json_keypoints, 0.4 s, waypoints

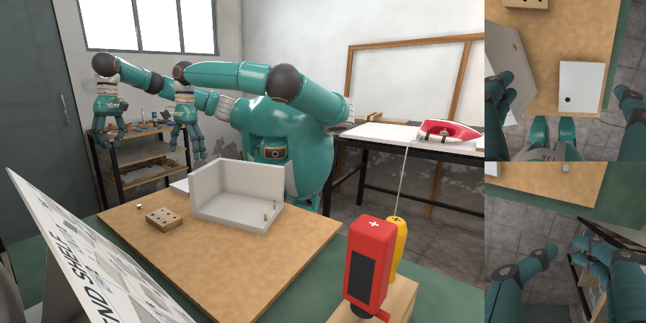R 570 -332 199, 14 2 -99, 98 10 15, 16, tips 0 -17 146, 12 16 146, -12 16 146. L 444 -140 168, 11 -1 -99, -17 -98 -1, 123, tips 0 70 146, 12 -69 147, -12 -69 147. Base. Camera 1002 433 391, -80 -51 -32, -53 84 -3
{"right": {"points": [552.7, -334.9, 318.0, 552.2, -334.0, 196.7, 587.9, -330.3, 202.0], "thumb": [0.0, -17.4, 145.6], "index": [11.5, 16.1, 146.2], "middle": [-11.5, 16.0, 146.4]}, "left": {"points": [431.2, -138.6, 287.3, 432.0, -210.6, 167.7, 456.9, -70.1, 168.5], "thumb": [0.0, 70.3, 145.9], "index": [11.5, -69.5, 146.8], "middle": [-11.5, -69.5, 146.7]}, "base": [0.0, 0.0, 0.000]}

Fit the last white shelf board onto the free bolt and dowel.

{"right": {"points": [552.6, -334.8, 317.0, 552.0, -334.0, 195.6, 588.1, -330.3, 201.0], "thumb": [0.0, -17.1, 145.9], "index": [11.5, 16.2, 146.1], "middle": [-11.5, 15.5, 146.6]}, "left": {"points": [427.1, -179.8, 192.4, 414.3, -250.2, 72.4, 439.1, -109.4, 72.4], "thumb": [0.0, 70.2, 145.9], "index": [11.5, -69.0, 146.8], "middle": [-11.5, -69.4, 146.8]}}
